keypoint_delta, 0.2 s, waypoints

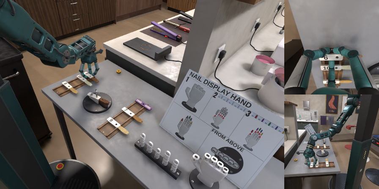R -264 679 948, 0 100 0, 32 0 -95, 27, tips 0 -14 152, 12 7 152, -32 19 153. Base. Camera 701, 5 66 75, 100 -8 0

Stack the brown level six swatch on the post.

R500500499498500504501500496t500501500i500500500m500501500 B500500500
